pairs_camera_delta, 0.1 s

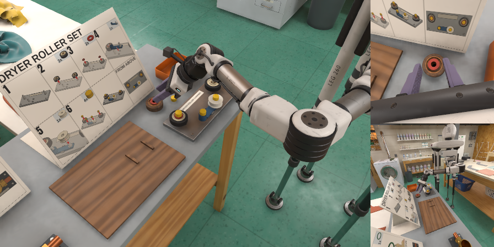R -85 -97 1030, -69 39 61, 15 -74 65, 42. Base. Camera 763, 1 -67 -74

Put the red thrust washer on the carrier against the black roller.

position x=-2 y=+1 z=+2 | base forward=+0 left=+0 turn_left=+0.0
